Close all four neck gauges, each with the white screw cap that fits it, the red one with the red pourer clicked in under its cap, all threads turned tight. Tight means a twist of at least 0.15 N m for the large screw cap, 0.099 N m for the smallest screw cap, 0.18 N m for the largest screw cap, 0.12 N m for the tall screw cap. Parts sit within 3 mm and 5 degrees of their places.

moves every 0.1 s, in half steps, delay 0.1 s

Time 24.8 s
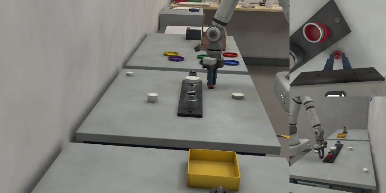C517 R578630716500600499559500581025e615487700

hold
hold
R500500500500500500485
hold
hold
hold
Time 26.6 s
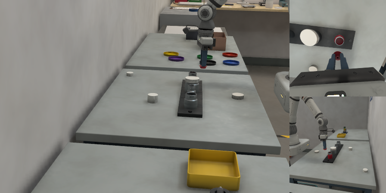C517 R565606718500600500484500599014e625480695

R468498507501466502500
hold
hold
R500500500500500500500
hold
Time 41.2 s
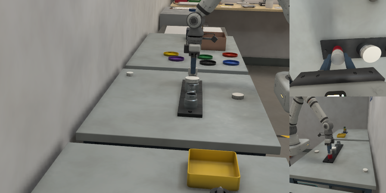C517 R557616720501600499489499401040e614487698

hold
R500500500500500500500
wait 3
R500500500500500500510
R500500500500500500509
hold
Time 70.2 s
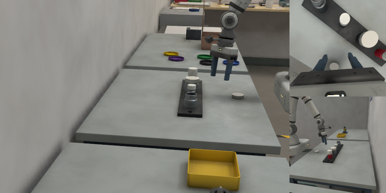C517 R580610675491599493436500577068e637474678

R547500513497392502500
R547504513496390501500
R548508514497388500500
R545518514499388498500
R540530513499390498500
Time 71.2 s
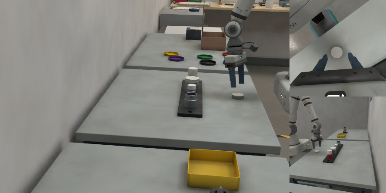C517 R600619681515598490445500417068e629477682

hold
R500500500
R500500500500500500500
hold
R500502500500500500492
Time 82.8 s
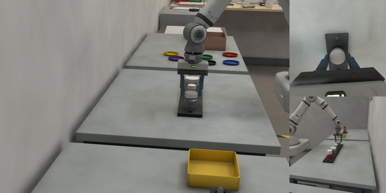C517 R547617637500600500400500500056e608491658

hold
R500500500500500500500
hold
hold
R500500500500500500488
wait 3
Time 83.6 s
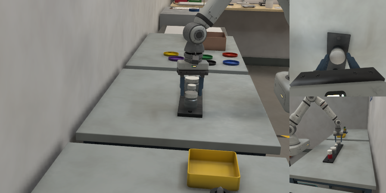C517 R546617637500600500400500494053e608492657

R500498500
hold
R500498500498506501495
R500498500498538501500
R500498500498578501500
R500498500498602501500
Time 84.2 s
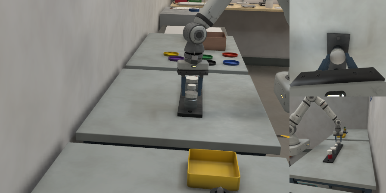C517 R547617637501600500400500504048e608492657

R500500500498606501500
R500500500498606501500
R500500500498606501500
R500500500498608501500
R500500500498608501500
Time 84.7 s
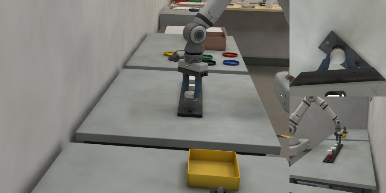C517 R547617637501600500444500583048e608492657

R500500500498606501500
R500500500498606501500
R500500500498606501500
R498500501498608501500
R498500501498608501500
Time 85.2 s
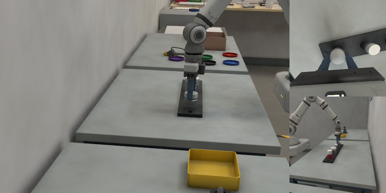C517 R547618637501600500535499594048e607492657

R498500501498606501500
R498500501498606501500
R500500500500606503500
R500500500500608503500
R498500501498608501500
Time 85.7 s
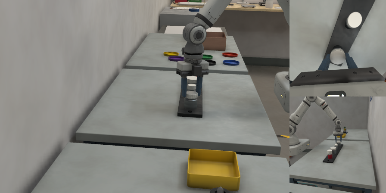C517 R547618637501600500597499525048e607492657

R500500500500606503500
R500500500500604503500
R500498500498590501500
R500498500500574503500
R501498502500552503500
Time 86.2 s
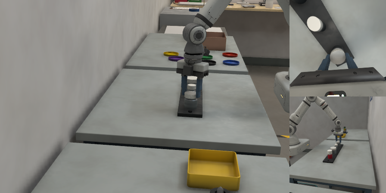C517 R547618637501600500579499439048e607492657

R501498502500536503500
hold
R500498500501512502500
hold
hold
R500500500500500500500
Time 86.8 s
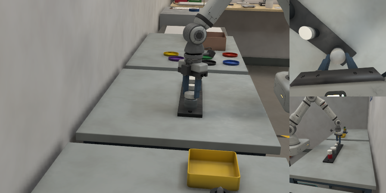C517 R547618637500600500563500422048e607492657

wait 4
R500500500500506500500
R500500500500510500500
hold
R500500500500510500500
hold
hold
R500500500500510500513
hold
hold
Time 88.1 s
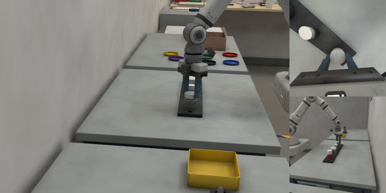C517 R547618637500600500563499422048e607492657

hold
hold
hold
R500490500
R500478500
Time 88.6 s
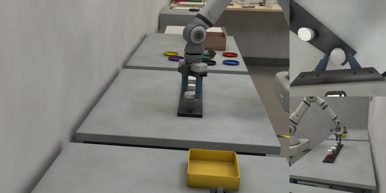C517 R547618637500600500560499420061e607492657

R500456500
R501434502
R501418502
R503416500
R502426499
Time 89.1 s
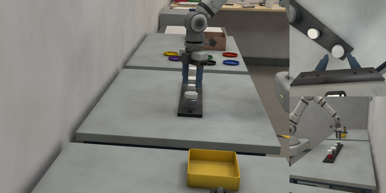C517 R546605637500600500559500420061e614486660

R499446498
R500468500
R500486500
R500496500
hold
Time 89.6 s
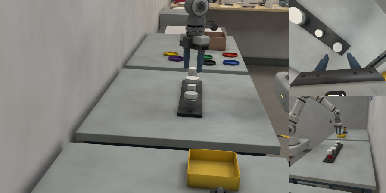C517 R547593637500600500559499420061e620482662

hold
hold
hold
hold
hold
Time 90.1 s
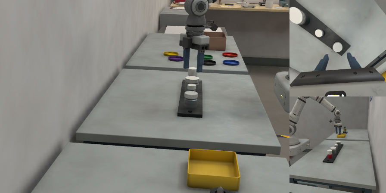C517 R547593637500600500559499420061e620482662

hold
hold
hold
hold
hold
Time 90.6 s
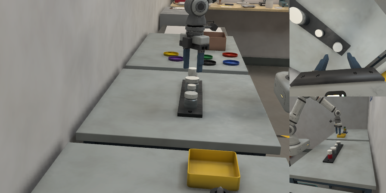C517 R547593637500600500559499420061e620482662

done
